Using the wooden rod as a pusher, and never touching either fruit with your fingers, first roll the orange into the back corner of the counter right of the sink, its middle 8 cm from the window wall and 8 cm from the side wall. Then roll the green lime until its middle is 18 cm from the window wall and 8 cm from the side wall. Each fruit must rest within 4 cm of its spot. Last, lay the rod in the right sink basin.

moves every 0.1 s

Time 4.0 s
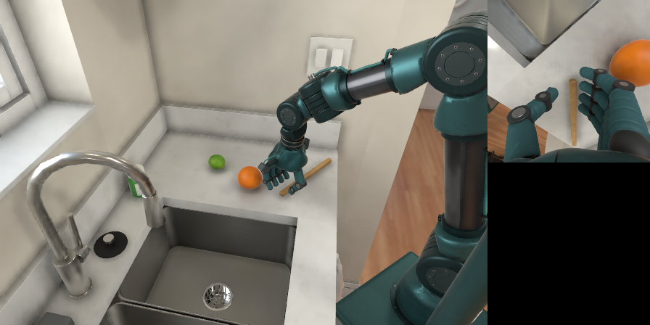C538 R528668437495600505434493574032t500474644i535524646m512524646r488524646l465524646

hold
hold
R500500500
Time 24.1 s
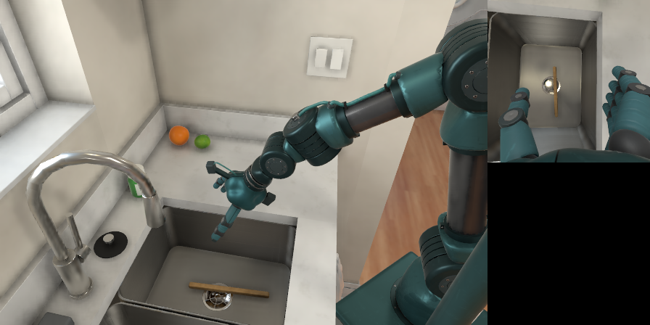C538 R489658406444581519517489598126t500426645i535572647m512571647r488571647l465569647

R536470513509501525500m500503500l500505500
R526479509506501517500
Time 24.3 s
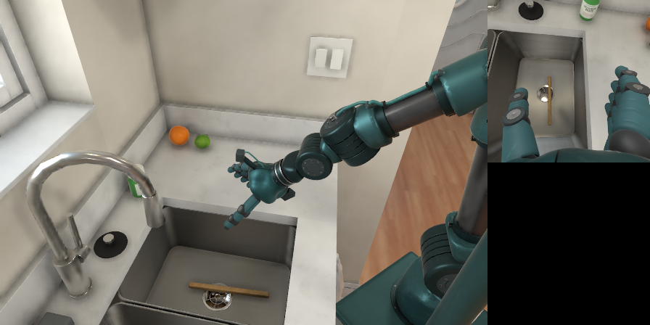C538 R497651409431568524520486597126t500424645i535574647m512573647r488574647l465573647

R514489505503500508500
R505495503501500503500
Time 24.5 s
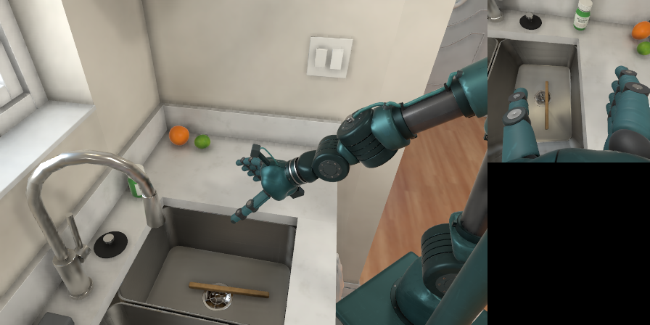C538 R500649410426562526521485596126t500424645i535574647m512574647r488574647l465574647

hold
hold
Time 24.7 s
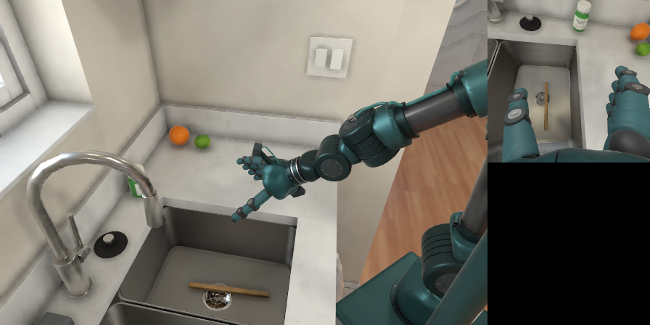C538 R500648410426561526522485596126t500424645i535574647m512574647r488574647l465574647

hold
hold
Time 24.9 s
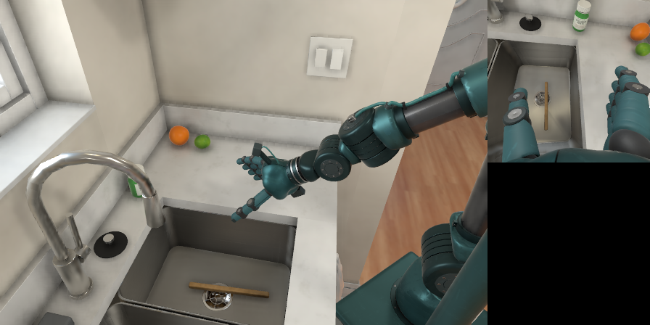C538 R500648410426562526522485596126t500424645i535574647m512574647r488574647l465574647

hold
hold
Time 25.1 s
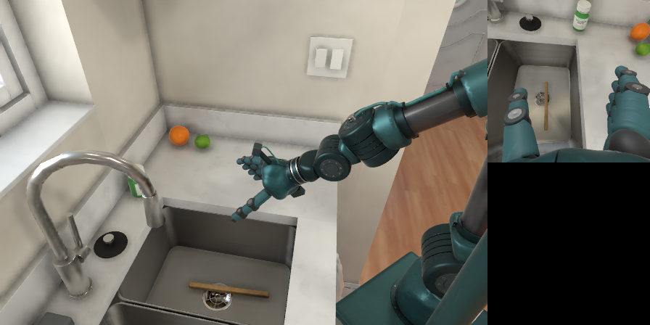C538 R500648410426562526522485596126t500424645i535574647m512574647r488574647l465574647

hold
hold
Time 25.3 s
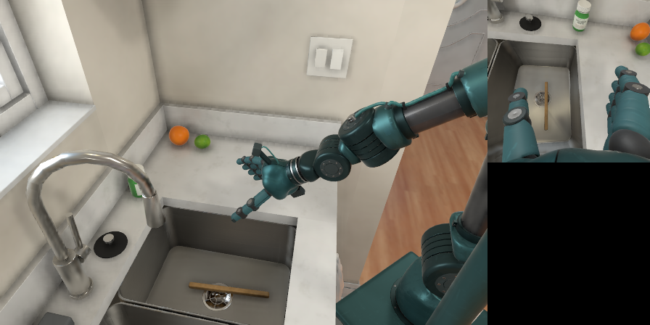C538 R500648410426562526522485596126t500424645i535574647m512574647r488574647l465574647

done
